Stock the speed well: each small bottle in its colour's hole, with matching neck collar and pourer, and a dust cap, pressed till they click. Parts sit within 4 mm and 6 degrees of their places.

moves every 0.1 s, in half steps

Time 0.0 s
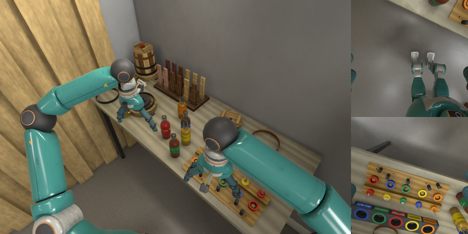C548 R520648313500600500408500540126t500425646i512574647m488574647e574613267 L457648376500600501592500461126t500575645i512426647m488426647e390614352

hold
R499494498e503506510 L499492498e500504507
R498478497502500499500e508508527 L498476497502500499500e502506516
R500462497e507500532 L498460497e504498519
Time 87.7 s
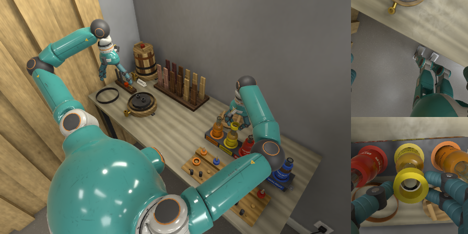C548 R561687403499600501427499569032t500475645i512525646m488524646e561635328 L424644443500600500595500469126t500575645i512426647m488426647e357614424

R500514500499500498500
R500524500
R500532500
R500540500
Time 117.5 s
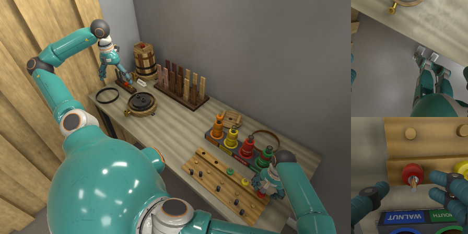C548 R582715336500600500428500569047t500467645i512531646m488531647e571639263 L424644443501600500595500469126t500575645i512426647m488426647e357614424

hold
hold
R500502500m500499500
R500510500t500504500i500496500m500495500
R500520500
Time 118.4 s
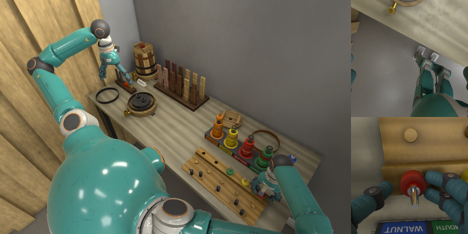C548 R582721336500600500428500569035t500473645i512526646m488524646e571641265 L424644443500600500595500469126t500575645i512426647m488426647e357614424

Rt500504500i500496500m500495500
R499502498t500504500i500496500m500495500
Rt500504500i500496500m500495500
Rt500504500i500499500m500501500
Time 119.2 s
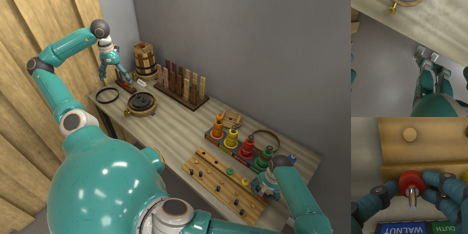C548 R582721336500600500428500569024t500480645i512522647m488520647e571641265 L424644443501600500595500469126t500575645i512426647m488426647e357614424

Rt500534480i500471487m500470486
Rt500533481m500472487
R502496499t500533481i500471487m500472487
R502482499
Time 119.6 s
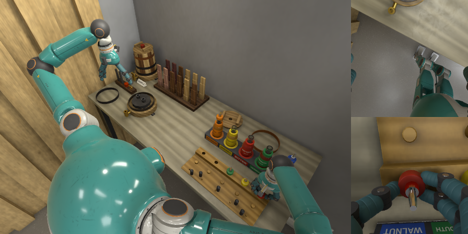C548 R582721336500600500428499569020t500482644i512521646m488518646e571641265 L424644443500600500595500469126t500575645i512426647m488426647e357614424

R500464500
R501446504
R500434513
R496426535
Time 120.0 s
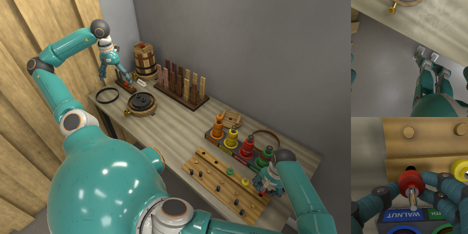C548 R582713336500600500428500569020t500482644i512521646m488517646e571637264 L424644443501600500595500469126t500575645i512426647m488426647e357614424

R494420555501498502500
R493422568
R495426574501500502500
R493430578e507484572
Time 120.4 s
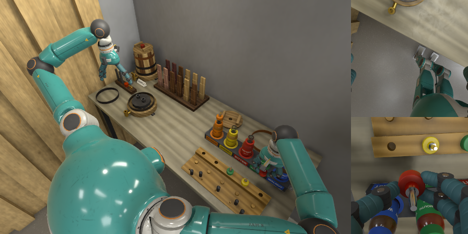C548 R581695350499600501427499569020t500482644i512521646m488517646e573635275 L424644443500600500595500469126t500575645i512426647m488426647e357614424

R493434580501500502500e503482578
R492440583501500502500e500484583
R492444586501500502500
R493450590501500502500
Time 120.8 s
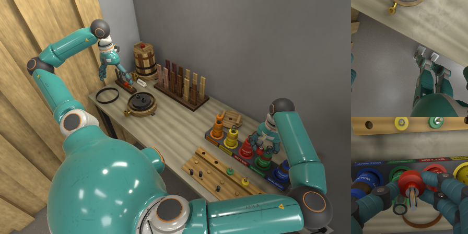C548 R579681368498600502428497569020t500482644i512521646m488517646e573631293 L424644443500600500595500469126t500575645i512426647m488426647e357615424

R493458590
R493480580503500500500
R495500566
R497516540
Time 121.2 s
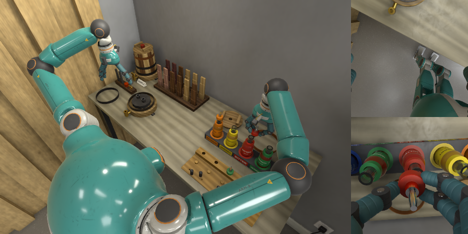C548 R578676384497600503428496569020t500482644i512521646m488517646e569630311 L424644443500600500595500469126t500575645i512426647m488426647e357615424

R499522516
R501516502
hold
hold
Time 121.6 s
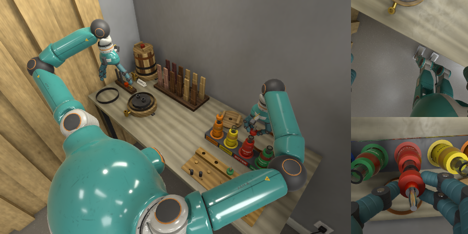C548 R578679387497600503427496569020t500482644i512521646m488517646e568632313 L424644443500600500595500469126t500575645i512426647m488426647e357615424

hold
R498508501
R498514504499500498500
R500514503
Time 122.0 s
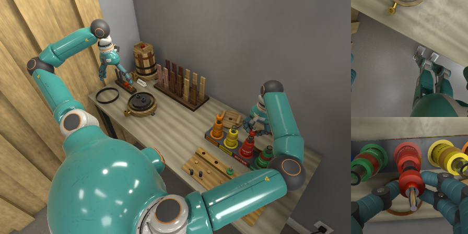C548 R577681388498600503427497569020t500482644i512521646m488517646e568633313 L424644443500600500595500469126t500575645i512426647m488426647e357615424

R500512500499500498500t500532483
R500512500
R500514500
R500518500
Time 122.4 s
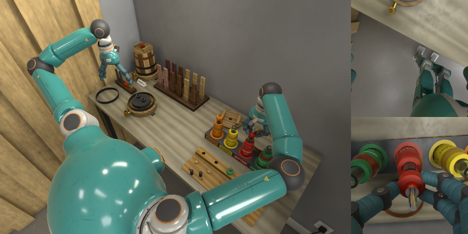C548 R577683388498600502427497569020t500482644i512521646m488517646e569634313 L424644443501600500595500469126t500575645i512426647m488426647e357615424

R500522500
R500522500
R500520500
R500520500e500502500
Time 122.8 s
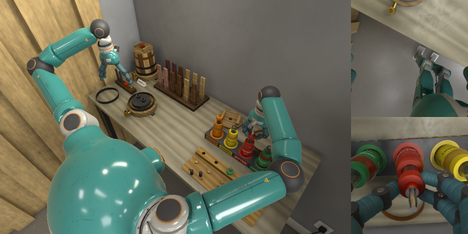C548 R577687388498600503427497569020t500482644i512520646m488517646e569636313 L424644443501600500595500469126t500575645i512426647m488426647e357615424

R500524500
R500530500
R500534500t500532482m500472487
hold
hold
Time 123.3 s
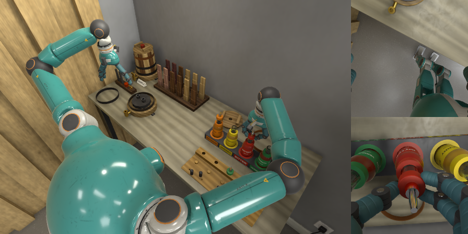C548 R577688388499600503427497569020t500482644i512520646m488517646e569635312 L423644443500600500595500469126t500575645i512426647m488426647e357614424

R500522500
R500512500
R500502500
R500494500
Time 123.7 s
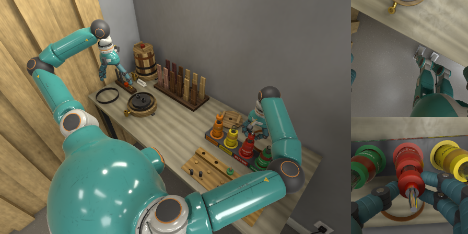C548 R577688388498600502427497569020t500482644i512520646m488517646e569635313 L424644443500600500595500469126t500575645i512426647m488426647e357615424

R500492500
hold
hold
hold
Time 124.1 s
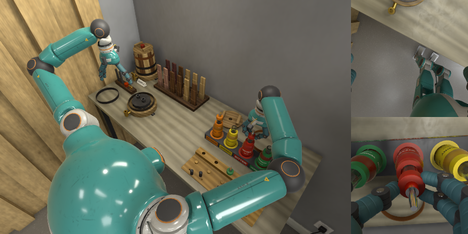C548 R577687388498600502427497569020t500482644i512520646m488517646e569635313 L424644443501600500595500469126t500575645i512426647m488426647e357615424

hold
Rt500531483i500473488m500473487
R500502500t500516493i500486495m500486495
R500504500t500499500i500500501m500500501
Rt500498500i500502500m500502500
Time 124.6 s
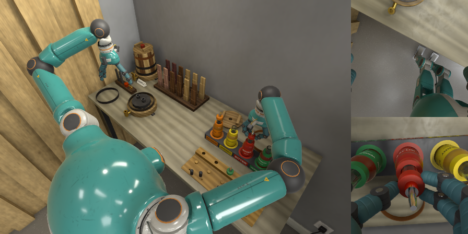C548 R578687388498600502427497569023t500480644i512521647m488518647e569635313 L424644443501600500595500469126t500575645i512426647m488426647e357614424

Rt500498500i500503500m500503500
Rt500498499i500504499m500504499
R500498500t500491501i500509500m500511500
R499484498t500488501i500508500m500511500
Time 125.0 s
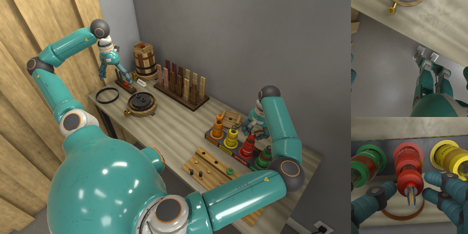C548 R577687388498600502427497569035t500474644i512527646m488525646e569635313 L424644443501600500595500469126t500575645i512426647m488426647e357614424

R499464498t500491501
R494442492
R484438482
R465478464
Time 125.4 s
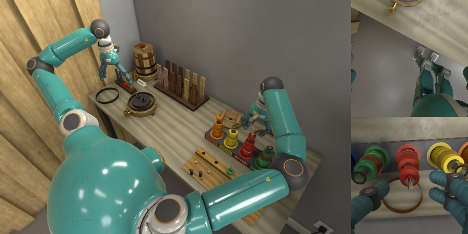C548 R575675385499600503427497569047t500467645i512531646m488531647e569630311 L424644443501600500595500469126t500575645i512426647m488426647e357614424

R449528446497500500500e517504442
R443558438
R446566441
R449574446497500500500
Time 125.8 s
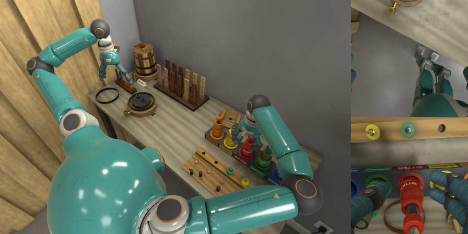C548 R563687372499600502427498569047t500467645i512531646m488531647e572633299 L424644443501600500595500469126t500575645i512426647m488426647e357614424

R453576450
R458582457
R464586462
R476582475499500498500
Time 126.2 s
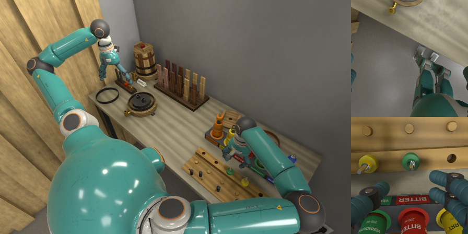C548 R555705363500600501427499569047t500467645i512531646m488531647e574640291 L424644443501600500595500469126t500575645i512426647m488426647e357614424

R489570488e500526497
R498552497
R500534500
R500518500
